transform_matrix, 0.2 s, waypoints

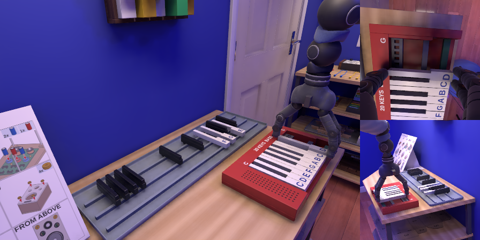R 639 -339 63, 0 1 -100, -100 -6 0, 139, tips 0 -81 178, 15 81 179, -15 81 179. Base. Camera 442 356 438, 66 -61 -43, -69 -72 -3
matrix: 0.063 -0.998 0.002 0.639 -0.998 -0.063 0.010 -0.339 -0.010 -0.002 -1.000 0.063; gripper: 0.139; thumb: 0.000 -0.081 0.178; index: 0.015 0.081 0.179; middle: -0.015 0.081 0.179
base: 0.000 0.000 0.000

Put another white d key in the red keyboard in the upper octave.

matrix: 0.063 -0.998 0.002 0.639 -0.998 -0.063 0.010 -0.338 -0.010 -0.003 -1.000 0.060; gripper: 0.125; thumb: 0.000 -0.072 0.179; index: 0.015 0.073 0.181; middle: -0.015 0.073 0.181
